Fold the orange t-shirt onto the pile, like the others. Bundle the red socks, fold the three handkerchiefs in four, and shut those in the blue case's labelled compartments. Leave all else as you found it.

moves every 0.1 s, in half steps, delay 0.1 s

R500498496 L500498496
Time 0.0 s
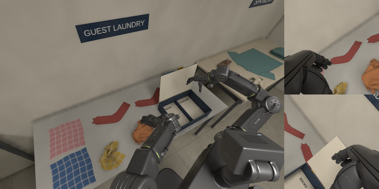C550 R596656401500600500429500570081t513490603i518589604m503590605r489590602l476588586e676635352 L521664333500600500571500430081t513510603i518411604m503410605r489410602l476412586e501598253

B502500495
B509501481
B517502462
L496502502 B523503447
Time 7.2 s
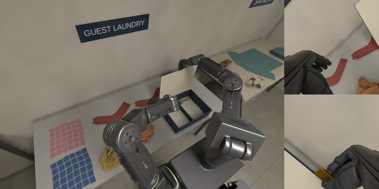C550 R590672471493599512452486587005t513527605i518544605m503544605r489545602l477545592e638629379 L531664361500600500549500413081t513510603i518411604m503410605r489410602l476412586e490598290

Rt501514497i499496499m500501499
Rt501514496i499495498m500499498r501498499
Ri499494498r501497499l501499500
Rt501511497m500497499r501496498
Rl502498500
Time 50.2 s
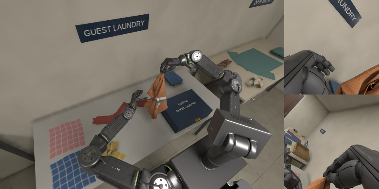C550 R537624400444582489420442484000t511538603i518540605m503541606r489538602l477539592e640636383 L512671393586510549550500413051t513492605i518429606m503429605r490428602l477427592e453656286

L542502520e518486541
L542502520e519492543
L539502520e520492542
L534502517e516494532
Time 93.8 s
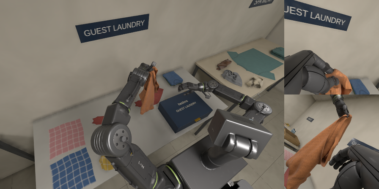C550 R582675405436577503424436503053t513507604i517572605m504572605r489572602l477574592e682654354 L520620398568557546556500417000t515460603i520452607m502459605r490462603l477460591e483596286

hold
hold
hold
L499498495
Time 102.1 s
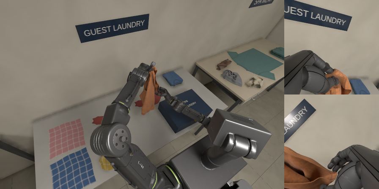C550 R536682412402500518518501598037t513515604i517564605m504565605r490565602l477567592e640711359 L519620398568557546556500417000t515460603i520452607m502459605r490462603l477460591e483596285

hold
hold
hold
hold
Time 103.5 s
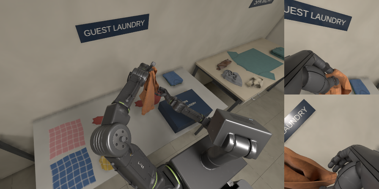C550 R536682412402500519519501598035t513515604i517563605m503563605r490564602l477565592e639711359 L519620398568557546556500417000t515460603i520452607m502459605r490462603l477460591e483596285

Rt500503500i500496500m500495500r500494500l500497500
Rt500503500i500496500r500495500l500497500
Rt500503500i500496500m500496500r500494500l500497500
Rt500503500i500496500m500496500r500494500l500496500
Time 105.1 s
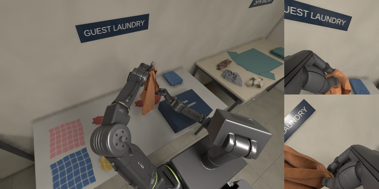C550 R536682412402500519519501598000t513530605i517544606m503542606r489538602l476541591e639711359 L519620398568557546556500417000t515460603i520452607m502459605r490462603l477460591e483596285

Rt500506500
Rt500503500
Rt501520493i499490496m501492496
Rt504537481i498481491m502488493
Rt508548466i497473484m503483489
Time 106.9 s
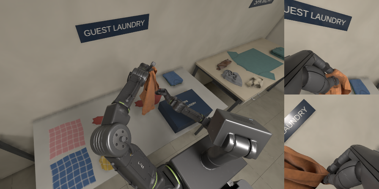C550 R536682412402500519519501598000t513534605i518543606m503538605r489538602l476540591e639711359 L519620398568557546556500417000t515460603i520452607m502459605r490462603l477460591e483596285

R500484504505492487500 L504500489502502501500
R501478510509488480500 L506502485502504501500
R502476513511484474500 L508502486
R501474514511482469500 L509502484500506500500
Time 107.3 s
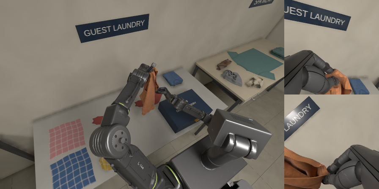C550 R536680413401507514514496599000t513534605i518543606m503538605r489538602l476540591e642707363 L520620397569557545555500416000t515460603i520451607m502459605r490462603l477460591e483596285

R501472514512482468500 L507502483500506500500
R501470514512482468500 L508502482500506500500
R499470513512482468500 L507502481500506500500
R499468513512482468500e515410541 L509502480500506500500
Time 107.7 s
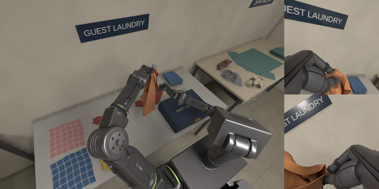C550 R535676416403525504501488599000t513535604i518543606m503538605r489538602l476540591e646693372 L522621395570557543552500415000t515460603i520451607m502459605r490462603l477460591e481596283

R499470513512480468500t507542468e509414536 L509502480500506500500
R501470514512480468500 L508502482500506500500
R501470514512480468500 L508502482500506500500
R499468513512482468500 L510504483500506500500
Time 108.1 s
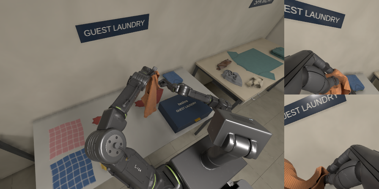C550 R535671419411546495485482597000t513536604i518544606m503537605r489538602l476540591e648676379 L523621391572557540549500413000t515460603i520451607m502459605r490462603l477460591e479597281

R497468512512482468500m502488492 L510502483500506500500
R497468512512482468500 L511502481500506500500
R498470511514480469500t507541469 L514504480500506500500
R501470510516480472500i496471483 L516506480500508500500
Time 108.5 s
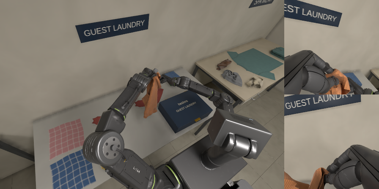C550 R535666422423563489470479593000t513536604i518544606m503537605r489538602l476540591e646666383 L525622389573557538546500411000t515460603i520451607m502459605r490462603l477460591e478598280

R504470509519480476500 L521506480501508498500
R505470507523478481500 L526508478499510497500
R506470506525478485500 L529510478499510497500
R507470504527476486500 L531512479501512498500
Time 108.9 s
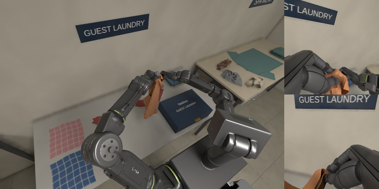C550 R537662424433574489456473585000t514536604i519544606m503537605r489538602l476540591e644661384 L530624385575556534541500409000t515460603i520451607m502459605r490462603l477460591e476599279

R509470505527476486500 L534512478501512498500
R509470505529476487500 L535512479501512498500
R509470505529476487500 L536512477502510497500
R507470504529478487500 L536512477502510497500
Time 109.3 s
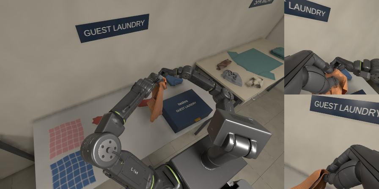C550 R538657425441581492441464573000t514537604i519545606m503537605r489538602l476540591e642659385 L536626382578555529535500406000t515460603i520451607m502459605r490462603l477460591e476599280

R508470502527478486500 L536512477502510497500
R510470503526476487500 L538514478499512497500
R508472502526476487500 L540514479499512497500
R508472502526476487500 L543516478499512497500
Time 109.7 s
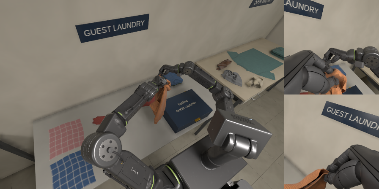C550 R540652427449586498429459557000t514537604i519545606m503537605r489538602l476540591e641656385 L543628378581554524528500404000t515460603i520451607m502459605r490462603l477460591e476599280

R509472501525474489500e488484505 L547516479501512498500
R512472500522470494500e490488501 L551518479501512498500
R512474500519468499500 L558520480501510498500
R512476500517466503500 L564524482502510497500
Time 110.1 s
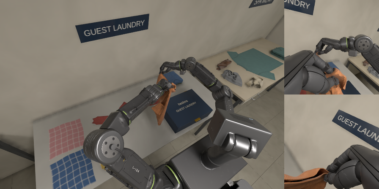C550 R542648427453588502419456538000t514537604i519545606m503537605r489538602l476540591e639654386 L551632375583553519522500402000t515460603i520451607m502459605r490462603l477460591e479597282

R511478497514466504500 L567524484502512497500
R511478497514464504500 L568526482499512497500
R509478496514464504500 L567526484499512497500
R509478496514464504500 L566524483499510497500
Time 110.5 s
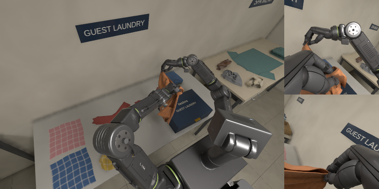C550 R544645428451587500414452519000t514537604i519545606m503537605r489538602l476540591e637655386 L562636373585551514516500401000t515460603i520451607m502459605r490462603l477460591e485594285

R507480495514466504500 L561522482502510497500
R507482495512470503500 L556522484501508498500
R507484495511478502500 L547518486501508498500
R505488496506486501500 L531512490
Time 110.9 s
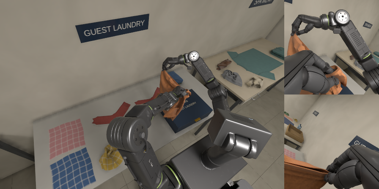C550 R546641427450587496414450496000t514537604i519545606m503537605r489538602l476540591e631654388 L574640370586550509510500401000t515460603i520451607m502459605r490462603l477460591e497589289

hold
L503500495
hold
hold
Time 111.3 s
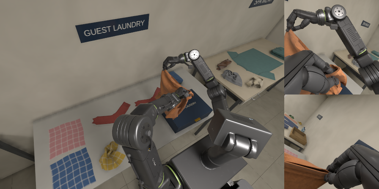C550 R546641427450586496414450493000t514537604i519545606m503537605r489538602l476540591e631654388 L576641370586550508509500400000t515460603i520451607m502459605r490462603l477460591e499589289

hold
hold
hold
hold
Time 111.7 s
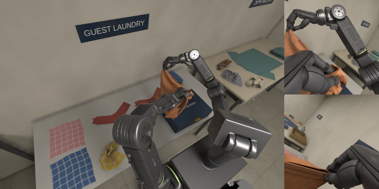C550 R546641427450586496414450493000t514537604i519545606m503537605r489538602l476540591e631654388 L576641370586550508509500400000t515460603i520451607m502459605r490462603l477460591e499588289

hold
hold
hold
hold
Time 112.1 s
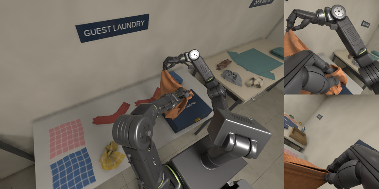C550 R546641427450586496414450493000t514537604i519545606m503537605r489538602l476540591e631654388 L576641370586550508509500400000t515460603i520451607m502459605r490462603l477460591e499588289

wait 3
R496498500 L504500489500498500500
R494498503 L507500481500496500500
R493498505 L511500477500496500500
R495498504 L511498477500496500500
L507498483500496500500
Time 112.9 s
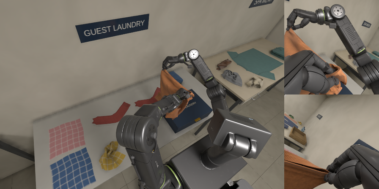C550 R545641429450586496414450493000t514537604i519545606m503537605r489538602l476540591e629653388 L577641368586550510511500401000t515460603i520451607m502459605r490462603l477460591e505585286

hold
R497498498
hold
hold
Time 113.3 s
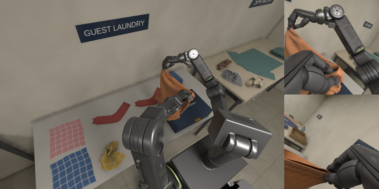C550 R545641429450586496414450493000t514537604i519545606m503537605r489538602l476540591e629653388 L578641367586550511513500401000t515460603i520451607m502459605r490462603l477460591e507584284

hold
hold
hold
hold
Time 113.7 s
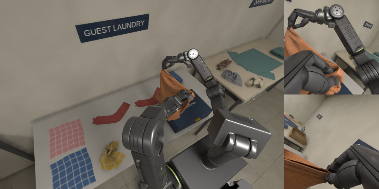C550 R545641429450586496414450493000t514537604i519545606m503537605r489538602l476540591e629653388 L578641367586550511513500401000t515460603i520451607m502459605r490462603l477460591e507584284

hold
hold
hold
hold
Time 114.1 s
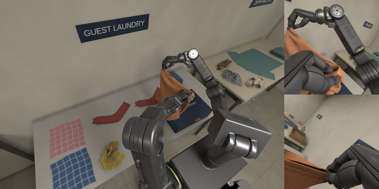C550 R545641429450586496414450493000t514537604i519545606m503537605r489538602l476540591e629653388 L578641367586550511513500401000t515460603i520451607m502459605r490462603l477460591e507584284

hold
hold
hold
hold
hold
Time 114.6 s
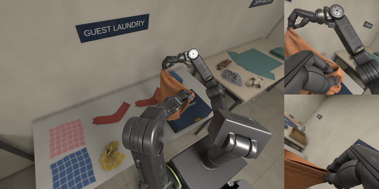C550 R545641429450586496414450493000t514537604i519545606m503537605r489538602l476540591e629653388 L578641367586550511513500401000t515460603i520451607m502459605r490462603l477460591e507584284

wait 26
R501492494500506500500 L484502495500498500500
R504486489500512500500 L467504497500496500500
R506478482502520501500 L448508498500494500500
R506474478502526501500 L438510499500490500500
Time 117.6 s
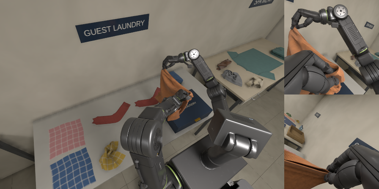C550 R546639428450586499414450498000t514537604i519545606m503537605r489538602l476540591e631653388 L573642367586550513515500401000t515460603i520451607m502459605r490462603l477460591e504584283

R507472476501530503500 L430510501500488500500
R509470477501530503500e544484488 L427512502500488500500
R510470478501530503500 L425512503500488500500
R509470477501532503500 L423512502500488500500
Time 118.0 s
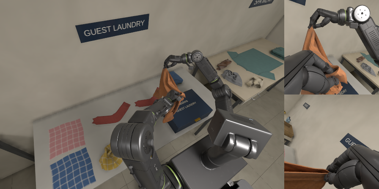C550 R547635426449586508415449512000t514537604i519545606m503537605r489538602l476540591e637652386 L562644368585550518521500402000t515460603i520451607m502459605r490462603l477460591e499585281

R509470477501532503500 L423512502500486500500
R510470476501532503500 L425512503502486501500
R510470476501530503500 L428514505502486501500
R510470476501530503500 L435516509500488500500
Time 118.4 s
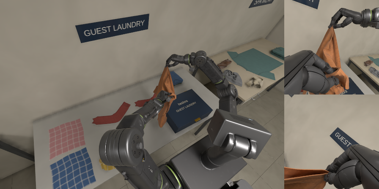C550 R549629422451585519420447530000t514537604i519545606m503537604r489538602l476540591e645647383 L547646370583549526530500404000t515460603i520451607m502459605r490462603l477460591e492588277

R507474476502532501500 L445520512501486498500e480512507
R507476476502534501500 L453524517501486498500e491508516
R505476475502536501500 L462526522502484497500e502504524
R507478476501536503500 L468528523502484497500e496510530
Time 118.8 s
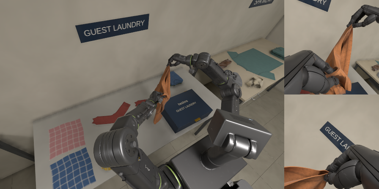C550 R550625419454584528427446543000t514537604i519545606m504537604r489538602l476540591e646645382 L539650373581549532536500407000t515460603i520451607m502459605r490462603l477460591e489590278

R507476476501536503500 L472530525502484497500e490516533
R505478475503536502500 L472530525502484497500e484522532
R503478474503536502500 L470530524503484495500e483524534
R503478474503536502500e485466498 L470530524503484495500e484524532
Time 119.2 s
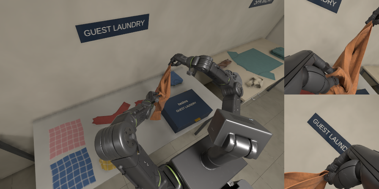C550 R552622416461583540441445559000t514538603i519545606m504536604r489538602l476540591e645640382 L533656379579546541546500411000t515460603i520451607m502459605r490462603l477460591e487593284

R505476475503536502500e487456495 L471528522503484495500e485524533
R505478475502534501500e487450490 L475526520502484497500e487522530
R506480478502528501500e491448488 L478524517502486497500e489520526
R506484482502522501500e495452485 L482520515501490498500e491518523
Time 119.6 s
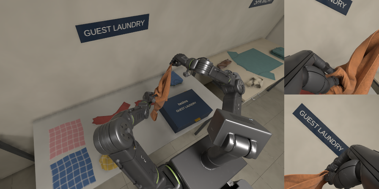C550 R553618412469582548455443569000t514538603i519546607m504536604r489538602l476540591e643632381 L528661383576543548554500416000t515460603i520451607m502459605r490462603l477460591e484597289

R503490488500514500500e497468489 L488512509501494498500e494514518
L494504503e498508508
Le500504504
hold
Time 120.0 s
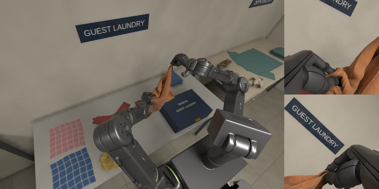C550 R553617411472582550460443571000t515539603i519546607m504536604r489538602l476540591e643627379 L527662385575542551556500417000t515460603i520451607m502459605r490462603l477460591e483598291

hold
hold
Lt504465474i494532483m502512493r500499500l499500501
Lt501482489i496518492m501500498r499489501l496491502
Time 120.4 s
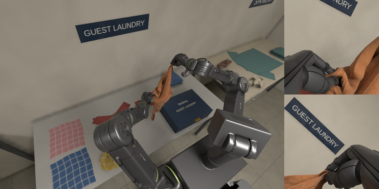C550 R553617411472582550459443572000t515539603i519546607m504536604r489538602l476540591e643627379 L527662385575542551556500417000t515460603i520451607m502459605r490462603l477460591e484598291

Lt498513501i498494499m500484501r498474502l497477502
Lt497531502i498480498m500475501r499472501l500471500
Lt498534501i498478497m501478499r500478499
Li499481498m501483498r502490498l503490498
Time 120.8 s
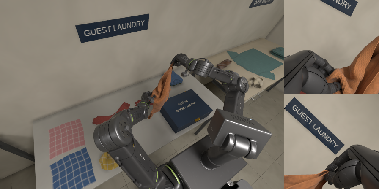C550 R553617411472582550459443572000t515539603i519546607m504536604r489538602l476540591e643627379 L527662385575542551556500417022t513476604i518442606m503441606r488437604l474436594e484598291

Lt500510499i500493499m501492499r501495498l502495499
Lt500501500m500497500
Li500501501
hold
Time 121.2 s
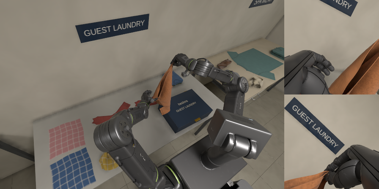C550 R553617411472582550459443572000t515539603i519546607m504536604r489538602l476540591e643627379 L527662385575542551556500417050t513492604i518429605m504430605r489430602l477428592e484598291

hold
hold
hold
hold
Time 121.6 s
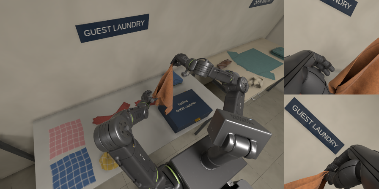C550 R553617411472582550459443571000t515539603i519546607m504536604r489538602l476540591e643627379 L527662385575542551556500417049t513491604i517430605m503430605r489430602l477428592e484598291

L497496494
L481490485e475508479
L465480473e456514456
L448474463e440522435
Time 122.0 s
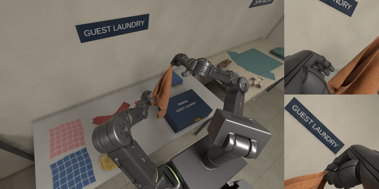C550 R553617412472582549459443572000t515539603i519546607m504536604r489538602l476540591e643627379 L524661383575542551556500417048t513491604i517430605m503430605r489430602l477428592e480599288

L440470456502500501500e436528423
L440474456503502502500e437534422
L447478460505504507500e443540430
L458486469512510516500e449544445
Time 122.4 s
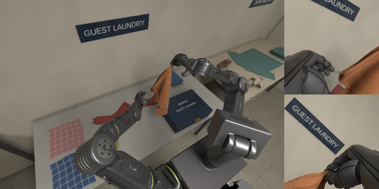C550 R553617411472582550459443571000t515539603i519546607m504536604r489538602l476540591e643627379 L515657377575542551556501417048t513491604i517430605m503430605r489430602l477428592e472602277

L469494477519516527500
L480502484523522532500
L486506488524522535500
L488508489525522533500
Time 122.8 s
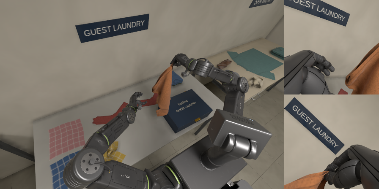C550 R553617411472582550459443571000t515539603i519546607m504536604r489538602l476540591e643627379 L509657373572549548544521413048t513491604i517430605m503430605r489430602l477428592e462612268

L488508489525522533500
L488508489525522533500
L490508490525522533500
L493508489525522533500
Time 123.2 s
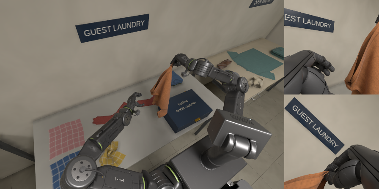C550 R553617411472582550459443571000t515539603i519546607m504536604r489538602l476540591e643627379 L507658372568556547525542413048t513491604i517430605m503430605r489430602l477428592e456623265

L493508489525522533500
L490508490525522533500
L488510489524520535500
L485510487524520535500
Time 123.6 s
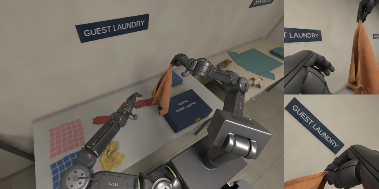C550 R553617411472582550459443571000t515539603i519546607m504536604r489538602l476540591e643627379 L506660371563562546506556417048t513491604i517430605m503430605r489430602l477428592e451637263

L487508486525522533500
L491508488526522531500
L493508489526522531500
L494508490525522533500
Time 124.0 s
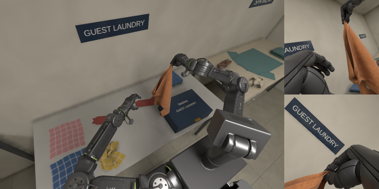C550 R553617411472582550459443571000t515539603i519546607m504536604r489538602l476540591e643627379 L502662369555567549483566427048t513491604i517430605m503430605r489430602l477428592e449656262

L493508489525522533500
L494508490525522533500e503530506
L494512490522516534500e502516501
L499514490515500534500e499490490
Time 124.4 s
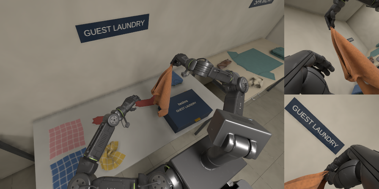C550 R553617411472582550459443571000t515539603i519546607m504536604r489538602l476540591e643627379 L500664367547570553458571443048t513491604i517430605m503430605r489430602l477428592e449664262

L503514490509482533500e497460482
L507514492508472530500
L509512492507472527500
L509512492506474526500
